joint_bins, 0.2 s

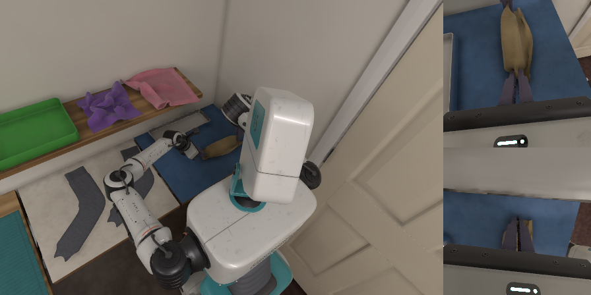R joints 113 -17 136 91 -119 -50 37, 486 -381 16, 1 -8 -100, -100 3 -1, 4. L joints 81 6 -98 71 -74 45 -36, 490 -163 19, -1 -61 -79, -100 2 0, 7. Torso joints 294. Base. Camera -114 309 1020, 45 -44 -77, -58 -80 12

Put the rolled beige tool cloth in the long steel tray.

138 125 125 131 121 120 131 11 134 132 133 134 131 131 130 11 127 128 128 128
